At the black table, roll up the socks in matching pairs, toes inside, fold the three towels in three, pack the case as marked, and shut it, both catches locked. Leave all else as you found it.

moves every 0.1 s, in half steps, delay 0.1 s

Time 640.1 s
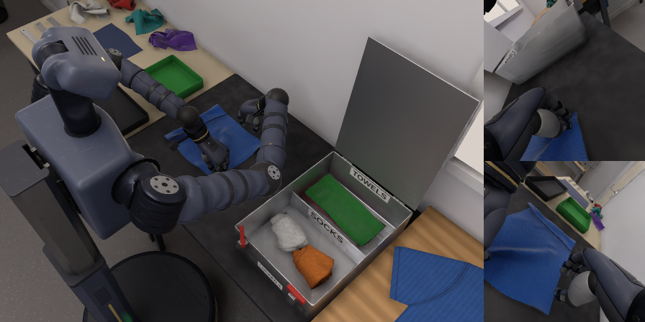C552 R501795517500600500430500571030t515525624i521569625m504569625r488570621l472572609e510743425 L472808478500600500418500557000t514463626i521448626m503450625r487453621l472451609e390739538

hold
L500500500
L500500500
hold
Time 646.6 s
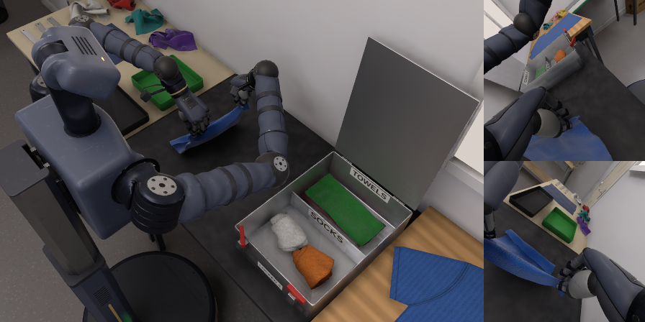C552 R494766521500600500438500579000t515537625i521552626m505554626r488547622l472549609e514733426 L457766488501600500426501567000t514463626i521448626m503450625r487453621l472451609e372713546

R476430524500502500500 L476430524499504502500
R476436524 L476436524
R475440526e488458531 L476442524
R476444524500502500500e488458528 L477446526
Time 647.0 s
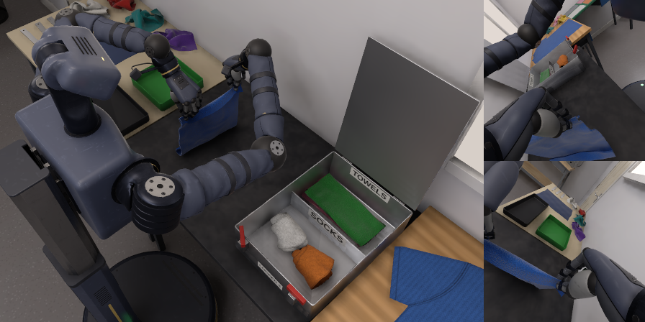C552 R488751526500600500439500579000t515537625i521552626m505554626r488547622l472549609e512726433 L452751493500600500427501569000t514463626i521448626m503451625r487453621l472451609e365707546

R477444526 L477446526
R476444524 L477444526
R476444524 L476444524
R476444524e482446526 L476444524
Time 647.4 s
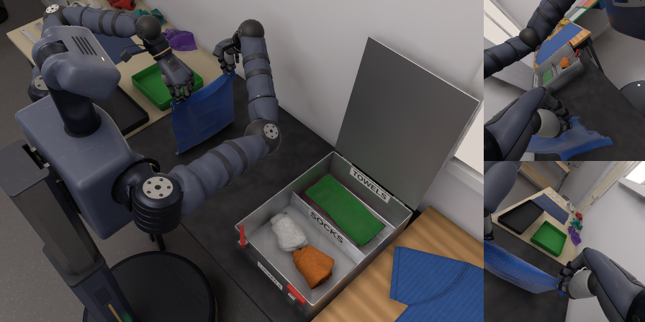C552 R483739531500600500440500580000t515537625i521552626m505554626r488547622l472549609e508717440 L447739499500600500427501569000t514463626i521448626m503451625r487453621l472451609e358703545

R477448523500502500500e486438520 L477448523e477482494
R487468515e492458511 L485468514e483482496
Re497482505 Le494490498
hold
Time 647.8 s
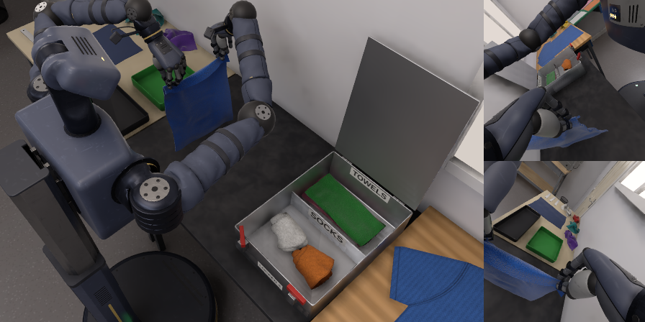C552 R479729536500600500440500580000t515537625i521552626m505554626r488547622l472549609e505706444 L442729503500600500427501569000t514463626i521448626m503451625r487453621l472451609e353700544

R503500500
hold
hold
R498498499 L497500500
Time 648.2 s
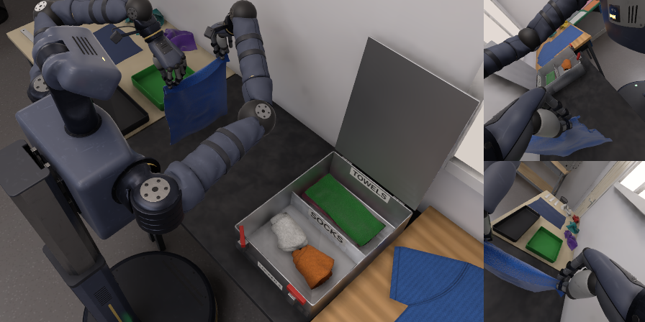C552 R479729536500600500440500580000t515537625i521552626m505554626r488547622l472549609e505706444 L442729503500600500427500569000t514463626i521448626m503451625r487453621l472451609e353700544

R498498499
hold
hold
hold
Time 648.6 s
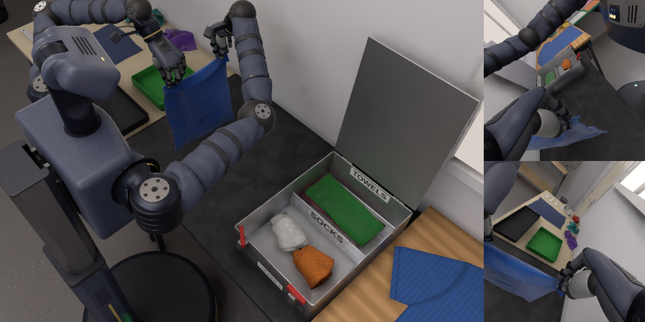C552 R479729536500600500440500580000t515537625i521552626m505554626r488547622l472549609e505706444 L442729503500600500427500569000t514463626i521448626m503451625r487453621l472451609e353700544

hold
hold
B497500500
B487500500
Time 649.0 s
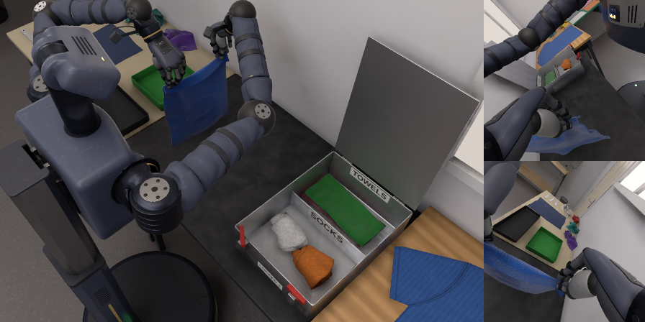C552 R478729536500600500440500580000t515537625i521552626m505554626r488547622l472549609e505706444 L442729503500600500427500569000t514463626i521448626m503451625r487453621l472451609e353700544

B471500500
B457500500
B450500500
B452500500
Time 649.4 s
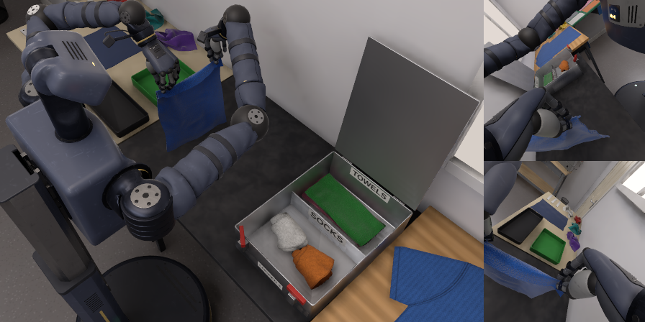C552 R472730530500600499440500580000t515537625i521552626m505554626r488547622l472549609e497706437 L436730498499600499427500569000t514463626i521448626m503451625r487453621l472451609e345700536

B460500500
B476500500
hold
hold
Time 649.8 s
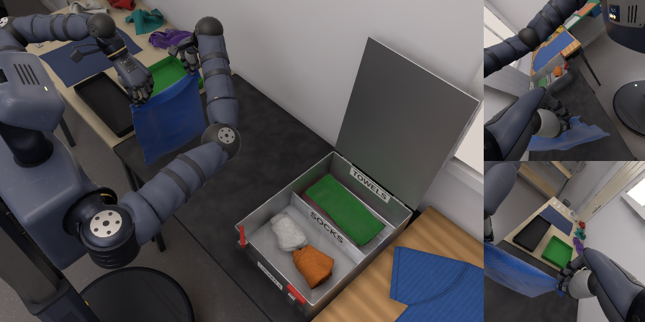C552 R457728516501600500440500580000t515538625i521552626m505554626r488547622l472549609e485706426 L420729483501600500427500569000t514463626i521448626m503451625r487453621l472451609e333700525

hold
hold
hold
hold
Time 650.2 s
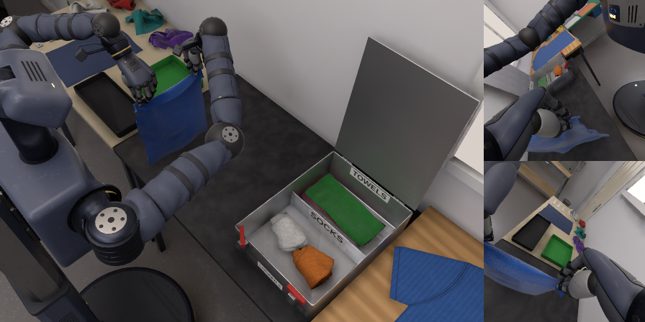C552 R459730518500600500440500580000t515537625i521552626m505554626r488547622l472549609e485706426 L422730485500600499427500569000t514463626i521448626m503451625r487453621l472451609e333700525

hold
hold
hold
hold
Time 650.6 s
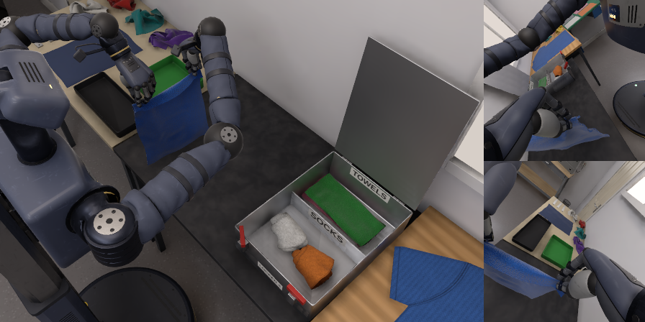C552 R459729518500600500440500580000t515537625i521552626m505554626r488547622l472549609e485706426 L422730485500600500427500569000t514463626i521448626m503451625r487453621l472451609e333700525

hold
hold
hold
hold
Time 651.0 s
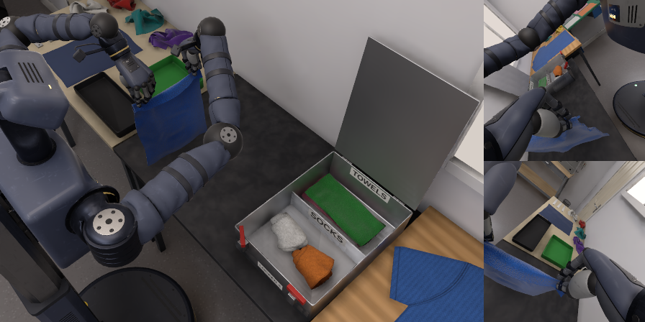C552 R458729517500600500440500580000t515537625i521552626m505554626r488547622l472549609e485706426 L422729485500600500427500569000t514463626i521448626m503451625r487453621l472451609e333700525

hold
hold
hold
hold
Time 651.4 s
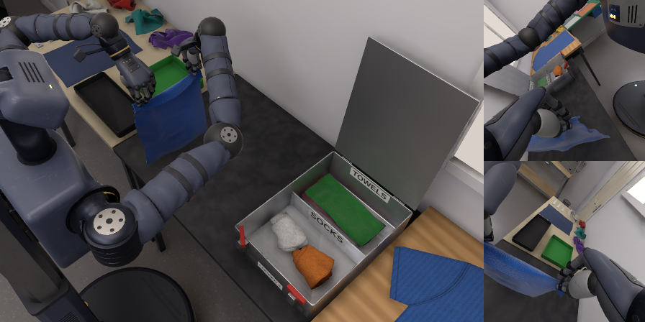C552 R458729517500600500440500580000t515537625i521552626m505554626r488547622l472549609e485706426 L422729485500600500427500569000t514463626i521448626m503451625r487453621l472451609e333700525

hold
hold
hold
hold
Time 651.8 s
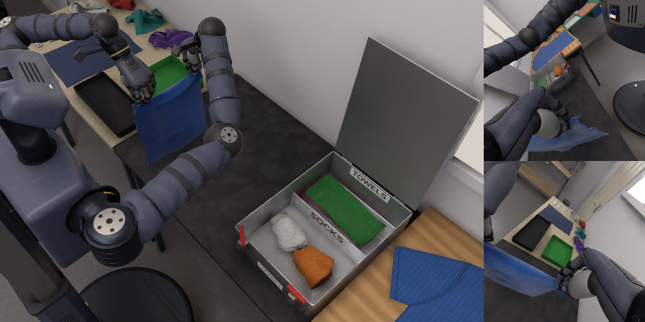C552 R458729517500600500440500580000t515537625i521552626m505554626r488547622l472549609e485706426 L422730485500600500427500569000t514463626i521448626m503451625r487453621l472451609e333700525

hold
hold
hold
R505526496e511502491 L506524495
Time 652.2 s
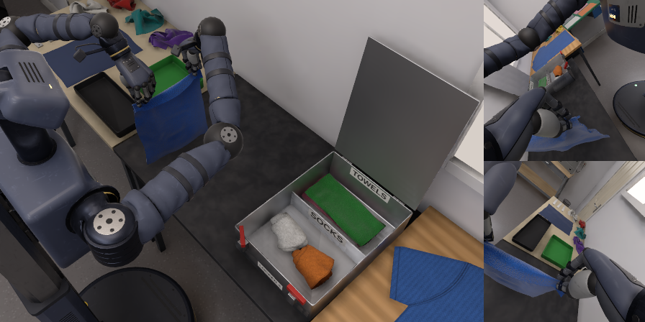C552 R458729517500600500440500580000t515537625i521552626m505554626r488547622l472549609e485706426 L422729485500600500427500569000t514463626i521448626m503451625r487453621l472451609e333700525

R513550492e519516479 L512548489
R523552482e525526474 L520550482
R525538474 L525538474
R526534469 L526534469
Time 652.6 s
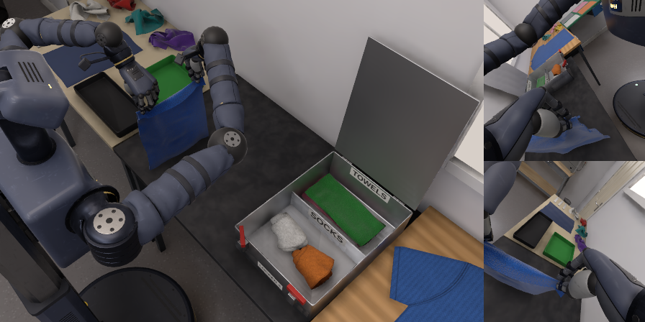C552 R461737516500600500440500580000t515537625i521552626m505554626r488547622l472549609e489708422 L424737483500600499427500569000t514463626i521448626m503451625r487453621l472451609e335702526

R526532469 L526532467
R531538463 L531538463
R538544456 L537544457
R543546452 L540546453
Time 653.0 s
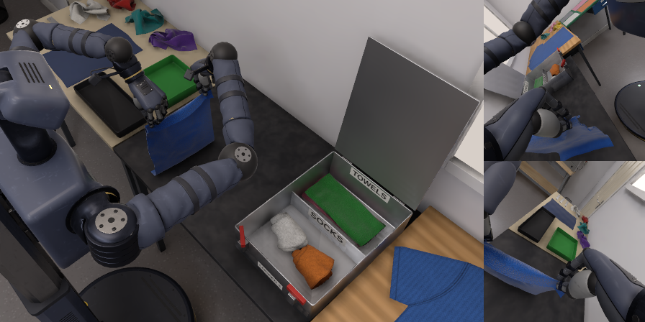C552 R467744509500600500440500580000t515537625i521552626m505554626r488547622l472549609e494714415 L430745476500600500427500569000t514463626i521448626m503451625r487453621l472451609e343704527

R543546452 L541546451
R540546453 L541546451e566510500
R539546454 L539546454e567514495
R537544457 L536542459e562520492
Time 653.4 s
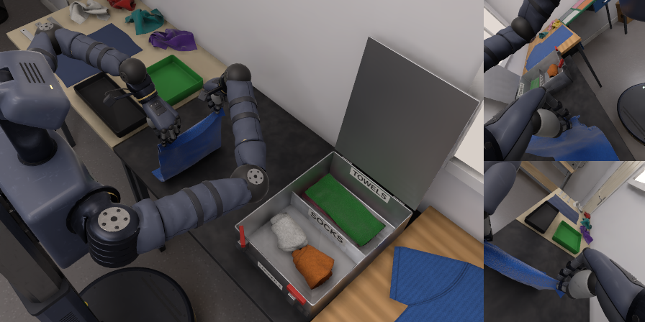C552 R476754499500600500440500580000t515537625i521552626m505554626r488547622l472549609e501722404 L439755466500600500427500569000t514463626i521448626m503451625r487453621l472451609e357708528

R535542461 L533540460e555520492
R532542461 L532540461
R532540464 L532540464
R532540464 L532540464
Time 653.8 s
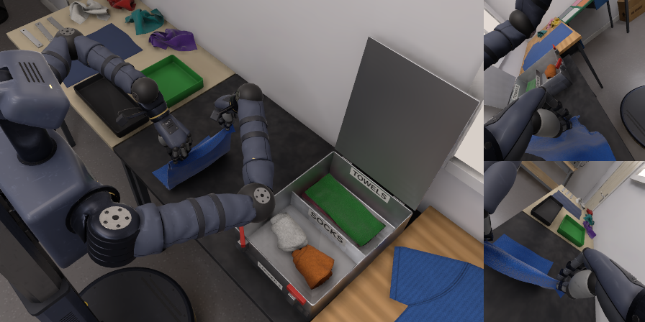C552 R483764490500600500440500580000t515537625i521552626m505554626r488547622l472549609e504727395 L447764457500600500427500569000t514463626i521448626m503451625r487453621l472451609e370712526

R532540461 L532542461
R532540461 L532540461501500498500
R533540462 L532540461
R533544462 L533544462
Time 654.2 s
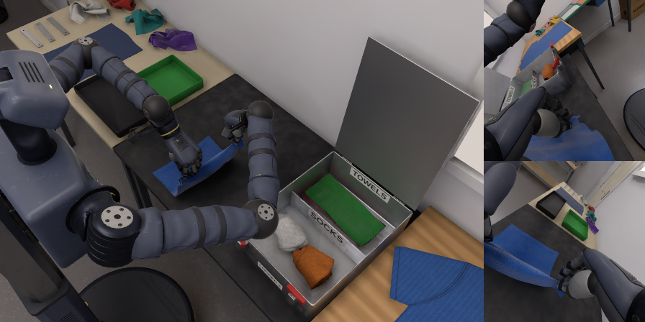C552 R490772482500600500440500580000t515537625i521552626m505554626r488547622l472549609e506732386 L454773450500600500427500569000t514463626i521448626m503451625r487453621l472451609e381718523

R535550461 L535548461
R536550459 L533550460
R536550459 L534550458
R536552459 L536552459
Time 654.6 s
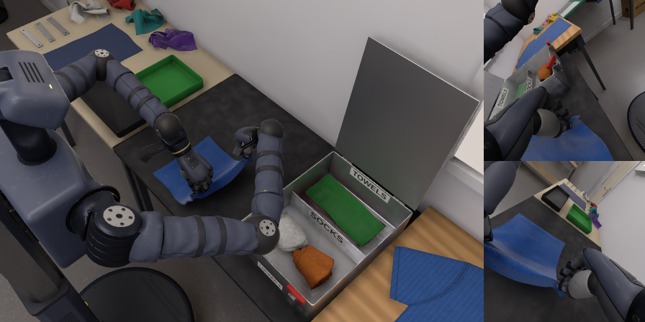C552 R498783474500600500440500580000t515537625i521552626m505554626r488547622l472549609e506736378 L462783441500600500427500569000t514463626i521448626m503451625r487453621l472451609e391725517

R532548461 L532548461e538528466
R522530476 L519530477
hold
hold
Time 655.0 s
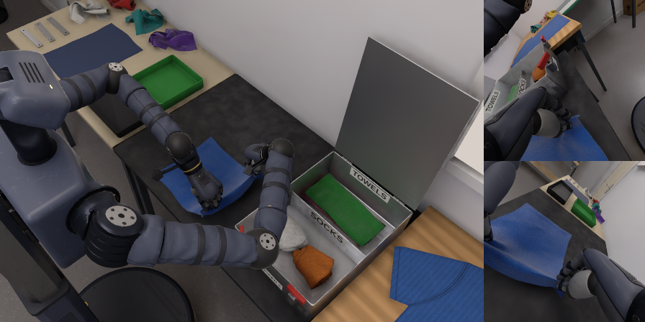C552 R505792466500600500440500580000t515537625i521552626m505554626r488547622l472549609e505739372 L468792434500600500427500569000t514463626i521448626m503451625r487453621l472451609e399731510

hold
hold
hold
L503500500
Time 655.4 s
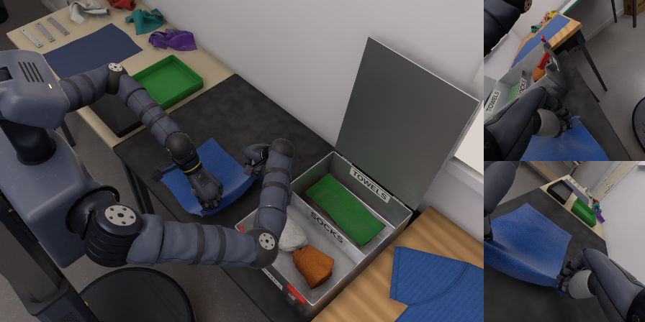C552 R504792467500600500440500580000t515537625i521552626m505554626r488547622l472549609e505739372 L468792434500600500427500569000t514463626i521448626m503451625r487453621l472451609e399731510

R500500500
L500498500
hold
hold
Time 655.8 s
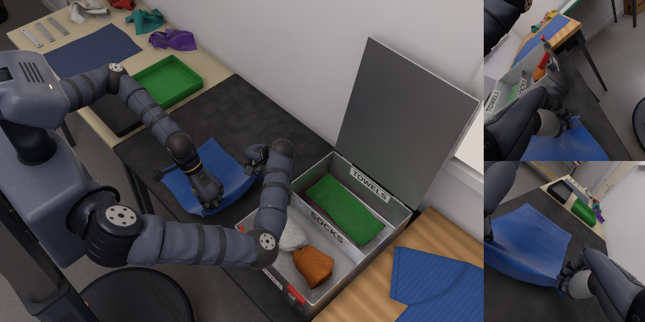C552 R505792467500600500440500580000t515537625i521552626m505554626r488547622l472549609e505739372 L468792434500600500427500569000t514463626i521448626m503451625r487453621l472451609e399731510

hold
hold
R499516502490500493500 L499516502490500490500
R498532503479500485500 L499532502481500482500
R494538508472500481500 L493540507477500477500
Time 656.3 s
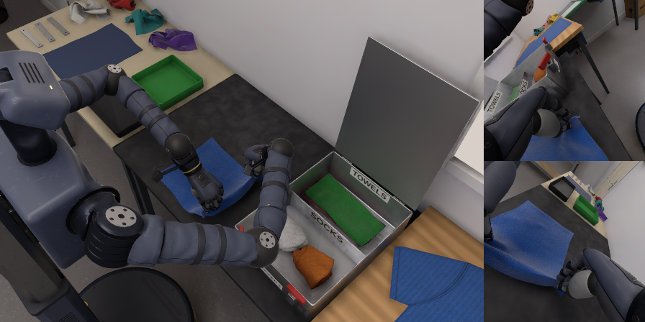C552 R505794466503600495440506580000t515537625i521552626m505554626r488547622l472549609e505739374 L468794434505600495427506568000t514463626i521448626m503451625r487453621l472451609e397733511

R491532513472500478500 L488534514477500474500
R481522521472500478500 L478524521475500473500
R472510529472500478500 L472512527475500473500i498522490
R468500536473500479500 L467502533477500477500
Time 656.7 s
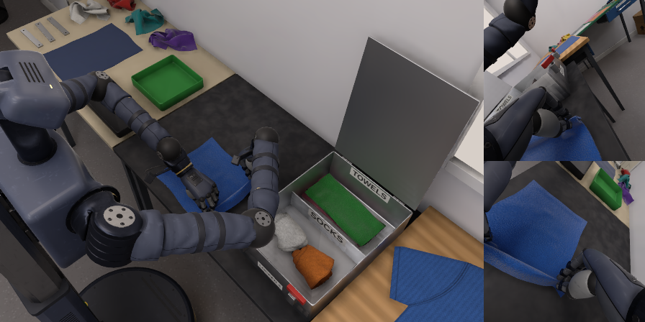C552 R502800469519595475443531576000t515537625i521552626m505553626r488547622l472549609e504737385 L466800436523595478431532565000t514462625i521447626m503450625r487453621l472451609e383742514

R467496538475500483500 L466498535479500481500
R467498538479500485500 L468500536481500482500e513408534
R469502537480500484500 L471504538482498480500e520424521
R472508534480500484500 L470508535482500480500
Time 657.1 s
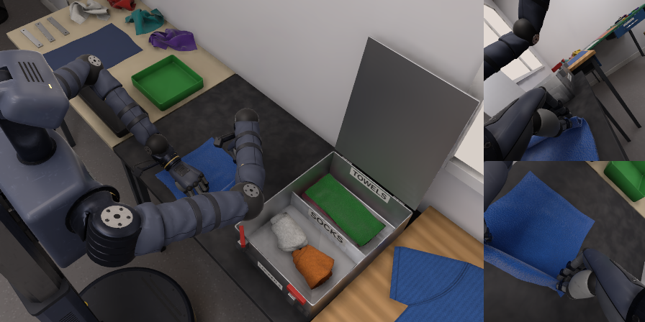C552 R496800476530586459449551569000t515537625i521552626m505553626r488547622l472549609e498734402 L459800444537586465437551559000t515461625i522446627m503450626r487453621l472451609e378731520

R471512531481498485500 L471510531483500483500
R473514528485498490500 L475514526486502488500e476514503
R478516524492500494500 L478518521492502494500e472520502
R483520517 L484522516497500498500e478520500
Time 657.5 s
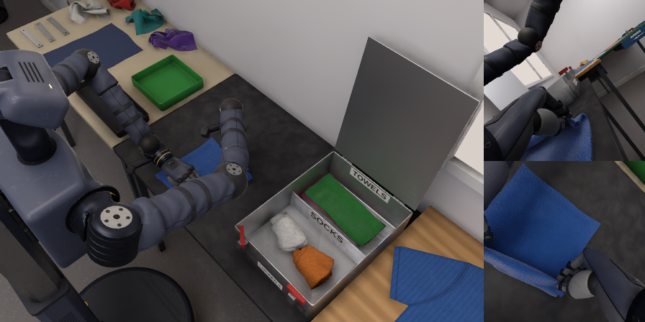C552 R491802482538577449454564561000t515537625i521552626m505553626r488547622l472549609e488733416 L454802450546577456444564553000t513455624i523446627m503452625r487453621l472451609e376727522

R489522512 L489520512e486514500
R495514507 L494514505e494510498
hold
hold
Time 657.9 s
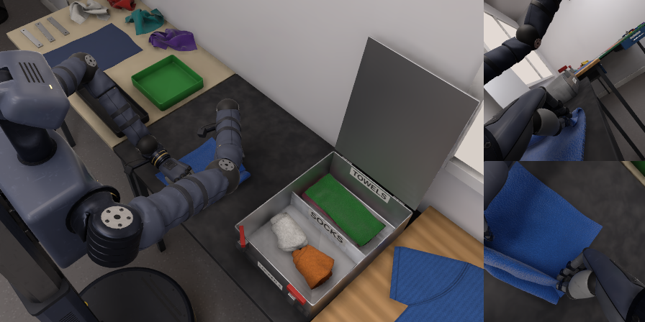C552 R488806485538576448454564561000t515537625i521552626m505553626r488547622l472549609e483734420 L452806452547577456444564552000t513455624i523446627m503452625r487453621l472451609e373730522

hold
R501502498513500509500 L498498499512500511500t505472485i496522490m501506496
R503502500526500518500t502525489i499489495m499495496r499505500l499505500e543510452 L496498502521500522500t504482491i497514494m501501498r500495501l499496501
R503500500531500522500t501506496i499503499m499505498r500510500l499512501 L497498505527500528500t502502498i498499498m500492500r499486501l499490501
R498500503531500522500t500491499i499513499m499511499r499521502l499517501 L495502504527500528500t502517502i499489499m500485501r499484500l499483501
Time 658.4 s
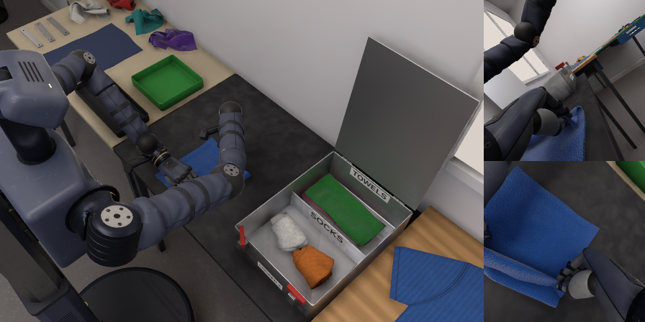C552 R488806485533583455450556567000t515538625i522552626m505554626r487548622l472550609e487736415 L451806453541583462439556557000t513455623i522446627m503451624r487452622l472450609e373727523

R493502507530500523500t500488500i499511499m500512500r500515500l501513500 L490502508527500528500t503519502i499490498m500488501r501489499l501488500
R489504512530500523500t499487500i500512499 L489502512525502527500t502518502i499489499m501485502r501492500l501494499
R488504514530500523500t500495500i500505500m500503500l501504499 L488502514526502525500t500506500i500496500m501490500l501496499
R487502515531500522500i500501500 L488504514526500525500m501496500
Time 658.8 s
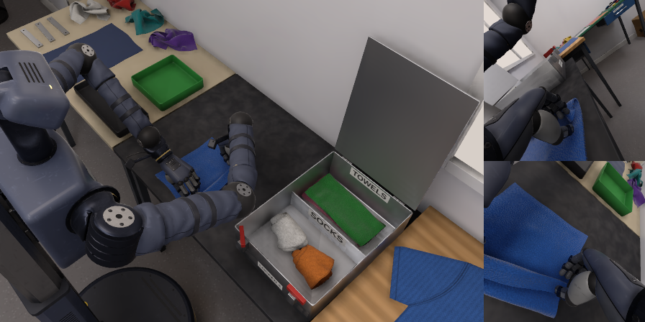C552 R486807487518595476443531576023t515527624i521565625m504566625r487566622l472567610e493740405 L449807455522595479431531565023t515473625i521434625m504436625r488436621l472435610e374722524

R488500514528500519500t500501500 L487502515524500524500t500498500i500502500
R488500514525500517500 L487498515521500522500m500502500
R484498516520500516500 L486496517518500520500m499502500
R483498517515500513500 L483496517514500515500
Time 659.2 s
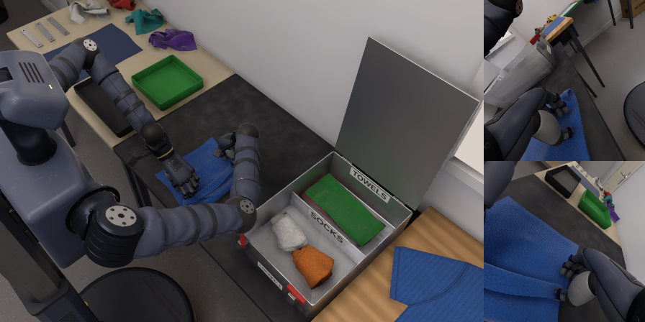C552 R483807491504600496440506580025t515526624i521566625m504567625r487567622l472569609e493746398 L445807459505600496427506568025t515473625i521433625m505432625r488433622l472431609e378717524

R481496521510500507500t500501500 L484496520509500508500m500501500
R481494521505500503500 L482494522504500505500
R481484521 L482484519
R486472517498500499500e504480515 L484470516498500499500e466486510
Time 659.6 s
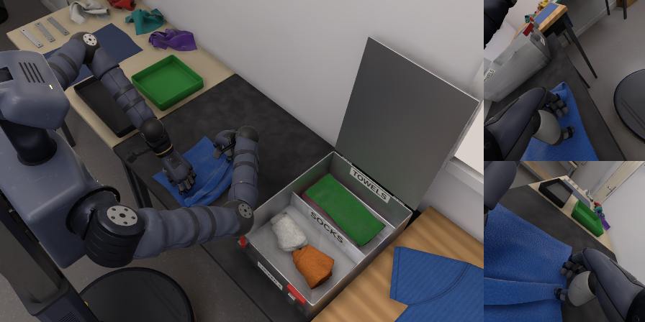C552 R479806496497600504440496580025t515527624i521566625m504567625r487567622l472569609e491749399 L441806463497600503427495569024t515473625i521434625m504433625r488433622l472431609e379712524

R489462512495500497500 L489462512496500495500e451492515
R492454509495500494500 L492456509495500494500e459486510
R494450505495500497500 L495450504e475470507
R499450502 L500450500498500499500
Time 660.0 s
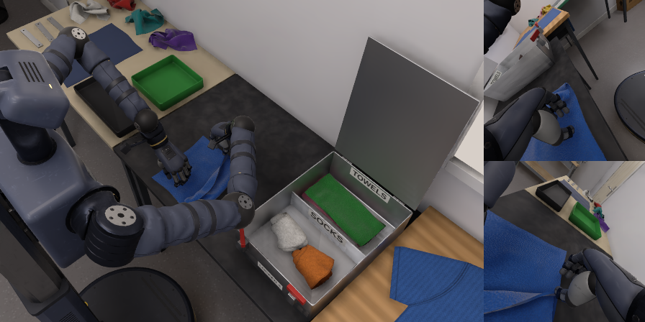C552 R477799498499600501440499580024t515527624i521566625m504567625r487567622l472569609e492744402 L439799466499600501427499569024t515473625i521434625m504433625r488433622l472431609e371709527

R501466498 L501468498
hold
hold
hold
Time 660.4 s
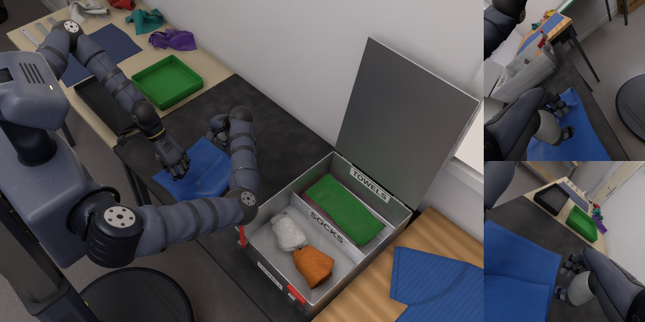C552 R476792498500600500440500580024t515527624i521566625m504567625r487567622l472569609e494741402 L439792466500600500427500569024t515473625i521434625m504433625r488433622l472431609e369704527

hold
L500500500
hold
hold
